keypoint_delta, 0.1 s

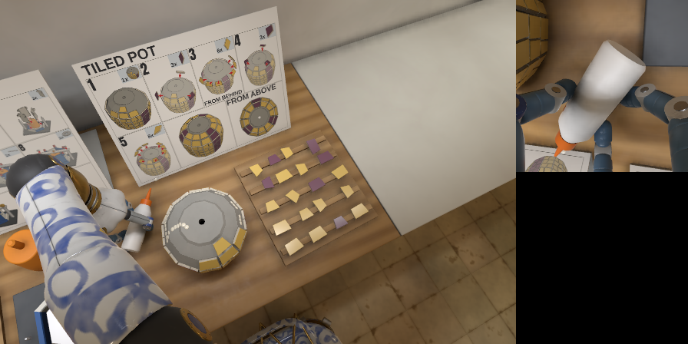R -236 668 163, 23 97 -2, -96 23 14, 40, tips 0 -34 147, 20 14 145, -22 14 145. Base. Camera 713, 5 91 40, 100 -5 0

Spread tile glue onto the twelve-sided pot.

R497465501486504502515497498t500513497i495489496m503493498
